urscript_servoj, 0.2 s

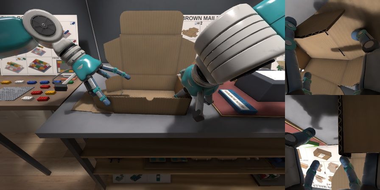R joints 80 38 -99 122 32 -94 81, 451 -159 62, 69 -21 -70, 68 54 50, 62, tips 0 -46 123, 47 0 123, 0 29 123, -46 0 123. L joints 45 41 -45 96 82 -69 -34, 466 110 46, 2 -59 -81, -14 80 -58, 111, tips 0 50 126, 78 0 121, 0 -74 123, -74 0 122. Torso joints 431. Base. Head 0 36. Camera 162 0 240, 81 0 -58, 0 -100 0
servoj([1.3999, 0.6702, -1.7258, 2.1256, 0.5571, -1.6468, 1.4188]) # right
rq_move(130) # right
set_thumb([0.000, -0.046, 0.123]) # right
set_index([0.047, 0.000, 0.123]) # right
set_middle([0.000, 0.029, 0.123]) # right
set_ring([-0.046, 0.000, 0.123]) # right
servoj([0.7907, 0.7168, -0.7859, 1.6733, 1.4348, -1.2052, -0.5923]) # left
rq_move(30) # left
set_thumb([0.000, 0.050, 0.126]) # left
set_index([0.078, 0.000, 0.121]) # left
set_middle([0.000, -0.074, 0.123]) # left
set_ring([-0.074, 0.000, 0.122]) # left
set_torso([0.431])
set_base([0.000, 0.000, 0.0000])
set_head([0.0012, 0.6200])

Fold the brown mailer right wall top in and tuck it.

servoj([1.4107, 0.6692, -1.7147, 2.1195, 0.5825, -1.6447, 1.4013]) # right
rq_move(116) # right
set_index([0.045, 0.000, 0.123]) # right
set_middle([0.000, 0.038, 0.123]) # right
set_ring([-0.047, 0.000, 0.123]) # right
servoj([0.7627, 0.7044, -0.7902, 1.6409, 1.4403, -1.1818, -0.6285]) # left
rq_move(0) # left
set_thumb([0.000, 0.074, 0.122]) # left
set_index([0.073, 0.000, 0.122]) # left
set_ring([-0.073, 0.000, 0.123]) # left
set_head([0.0022, 0.6189])
